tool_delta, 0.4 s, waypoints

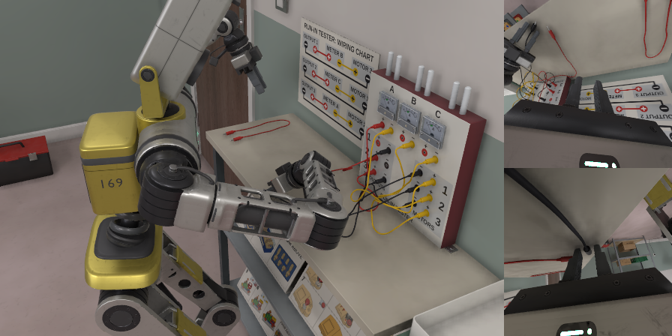R 46 782 1155, -48 70 52, -74 0 -67, 23. L 19 564 1374, 46 88 -8, 18 0 98, 23. Base. Camera 798, -1 52 85, 100 1 0

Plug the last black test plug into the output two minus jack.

R500500500500500500477 L500500500 B500500500
